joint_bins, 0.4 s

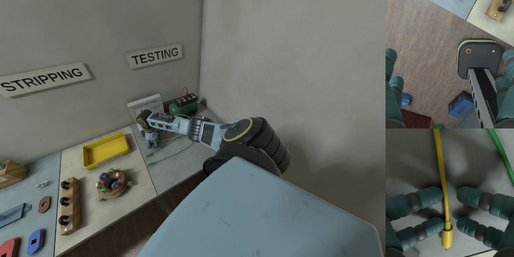R joints 39 30 -38 58 44 -82 -117, 540 -320 -8, 0 -1 -100, -61 79 -1, 12, tips 19 -14 109, 19 14 109, -19 15 108, -19 -14 109. L joints 95 64 -86 101 -86 98 -53, 473 309 291, 0 0 -100, 0 -100 0, 112, tips 19 66 131, 19 -66 131, -19 -66 131, -19 66 131. Torso joints 785. Base. Head -57 49. Camera 95 -64 662, 36 -55 -76, -84 -55 0

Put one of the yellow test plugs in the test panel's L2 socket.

128 128 128 129 128 128 128 0 128 132 128 128 124 128 128 124 128 128 132 128 128 128 128 129 128 128 128 255 128 128 128 128 128 128 128 128 128 128 128 128 128 128 128 128 128 128
